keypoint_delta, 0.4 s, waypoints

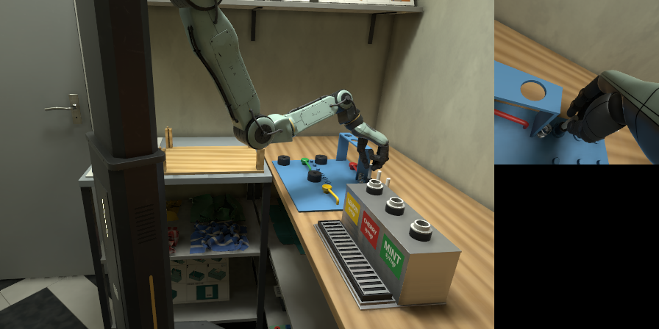R 455 441 1138, 6 100 -1, 98 -6 -21, 4, tips 19 44 148, 31 67 150, 8 67 150, -13 48 80. Base. Camera 533, 1 37 93, 100 -3 0

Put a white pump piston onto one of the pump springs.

R500493500505499499496500501t501510498i499498499m500495498r500500495 B500500500
